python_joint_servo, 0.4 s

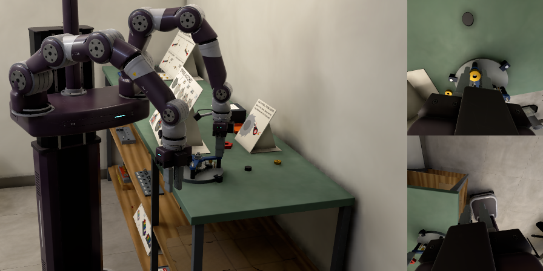R joints -28 53 14 66 0 47 28, 513 51 117, 1 0 -100, -1 -100 0, 21. L joints 42 10 61 90 1 19 1, 295 400 78, 1 0 -100, 70 -72 1, 25. Torso joints 796. Base. Camera 1616 -700 756, -74 58 -34, 60 80 4
right.servo_j([-0.485, 0.917, 0.240, 1.152, -0.004, 0.826, 0.497])
right.gripper.move(0.021)
left.servo_j([0.734, 0.168, 1.063, 1.569, 0.014, 0.330, 0.024])
left.gripper.move(0.025)
torso.move(0.796)
base.move(0.000, 0.000, 0.000)

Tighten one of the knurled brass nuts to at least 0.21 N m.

right.servo_j([-0.486, 0.915, 0.241, 1.153, -0.004, 0.824, 0.498])
left.servo_j([0.730, 0.175, 1.046, 1.584, -0.010, 0.325, -0.913])
left.gripper.move(0.015)
